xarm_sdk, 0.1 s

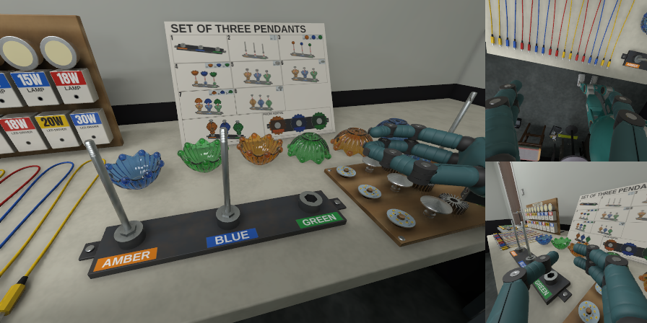R 366 -275 114, 75 66 -2, 66 -75 0, 22, tips 0 -20 146, 12 19 147, -12 19 147. L 335 372 292, 0 0 -100, 7 -100 0, 126, tips 0 75 145, 12 -74 147, -12 -74 147. Base. Head -18 32. Camera 193 -27 242, 80 -26 -53, -31 -95 0
right.set_servo_cartesian([365.7, -274.9, 114.0, -177.4, -89.0, 38.9])
right.set_gripper_position(147)
right.move_thumb(0.0, -20.0, 145.8)
right.move_index(11.5, 18.9, 146.8)
right.move_middle(-11.5, 18.9, 147.0)
left.set_servo_cartesian([335.2, 371.9, 292.0, 179.9, 0.2, 4.0])
left.set_gripper_position(850)
left.move_thumb(0.0, 75.1, 145.4)
left.move_index(11.5, -74.1, 146.5)
left.move_middle(-11.5, -74.1, 146.5)
base.move(0.0, 0.0, 0.0)
head.move(-17.9, 32.3)

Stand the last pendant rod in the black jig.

right.set_servo_cartesian([366.9, -339.9, 113.9, -155.0, -89.2, 17.3])
right.move_thumb(0.0, -20.1, 145.8)
right.move_index(11.5, 18.6, 146.7)
right.move_middle(-11.5, 18.2, 147.0)
left.set_servo_cartesian([335.2, 371.8, 292.1, 180.0, 0.1, 4.0])
